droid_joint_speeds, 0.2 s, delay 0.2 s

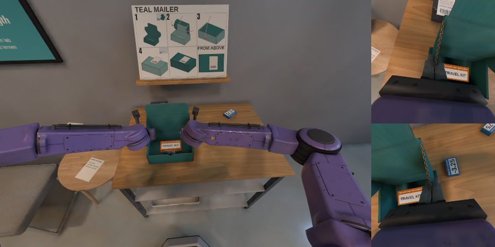R joints 86 33 85 107 14 91 58, 584 -66 148, 68 -1 -73, -3 -100 -1, 7. L joints 113 38 55 113 31 68 75, 586 137 148, 69 1 -73, 1 -100 0, 6. Torso joints 646. Base. Head -5 45. Camera 132 -7 664, 70 -6 -71, -8 -100 0

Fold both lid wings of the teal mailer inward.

[-0.17, -0.18, -0.54, -0.01, -1.42, 0.46, 0.51, 0.94, -0.31, -0.33, -0.46, 0.00, -1.59, 0.91, 0.60, 0.96, -0.001, 0.000, 0.000, 0.00, 0.00, 0.00]
